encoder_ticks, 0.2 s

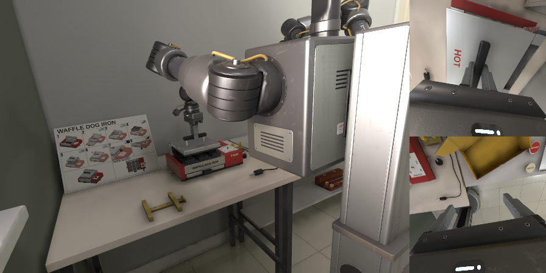R joints -39 137 52 117 -75 31 156, 451 -337 312, 0 0 -100, 0 -100 0, 110. L joints 106 4 -117 70 -71 24 62, 610 98 163, -1 0 -100, 100 -6 -1, 18. Torso joints 723. Base. Camera -311 540 452, 85 -45 -27, -49 -87 -9
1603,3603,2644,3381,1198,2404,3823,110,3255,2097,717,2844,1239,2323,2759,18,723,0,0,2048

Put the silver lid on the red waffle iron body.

1604,3601,2644,3384,1198,2403,3825,110,3252,2098,718,2846,1241,2316,2761,0,723,0,0,2048
